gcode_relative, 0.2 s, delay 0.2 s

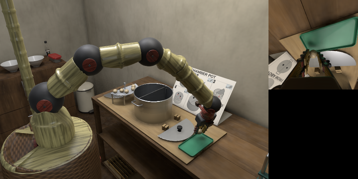R 783 -53 76, 19 41 -89, -98 8 -18, 29. Base. Camera 51 -800 860, 36 81 -46, 91 -42 -3

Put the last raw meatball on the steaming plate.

G91 G1 X-7.9 Y43.1 Z40.3 A0.1 B0.4 C0.3 S29.2
